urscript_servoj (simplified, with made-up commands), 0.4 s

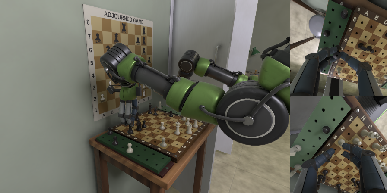R joints -16 11 102 -31 -94 -126, 533 -143 55, -8 5 -100, -69 72 9, 18, tips 0 -19 146, 12 17 146, -12 16 146. L joints 0 23 87 39 -98 112, 612 157 78, 0 0 -100, 21 -98 0, 4, tips 0 11 145, 12 -12 146, -12 -10 146. Torso joints 609. Base. Camera 263 560 327, 55 -79 -28, -82 -57 0
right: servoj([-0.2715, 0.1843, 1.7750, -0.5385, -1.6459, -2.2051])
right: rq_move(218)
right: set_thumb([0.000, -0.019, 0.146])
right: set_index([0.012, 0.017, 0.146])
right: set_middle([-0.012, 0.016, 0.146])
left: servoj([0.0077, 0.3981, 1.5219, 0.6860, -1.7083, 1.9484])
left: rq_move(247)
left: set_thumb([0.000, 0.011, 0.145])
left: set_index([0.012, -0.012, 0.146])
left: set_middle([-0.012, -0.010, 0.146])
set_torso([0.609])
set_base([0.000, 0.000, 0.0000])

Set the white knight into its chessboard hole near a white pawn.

right: servoj([-0.1349, 0.2647, 1.7300, -0.4593, -1.5079, -2.4369])
right: rq_move(220)
right: set_thumb([0.000, -0.018, 0.146])
right: set_index([0.012, 0.018, 0.146])
left: servoj([-0.1409, 0.5358, 1.3584, 0.6453, -1.6021, 2.0439])
left: rq_move(255)
left: set_thumb([0.000, 0.007, 0.143])
left: set_index([0.012, -0.007, 0.144])
left: set_middle([-0.012, -0.007, 0.145])
set_base([0.000, 0.000, 0.0002])
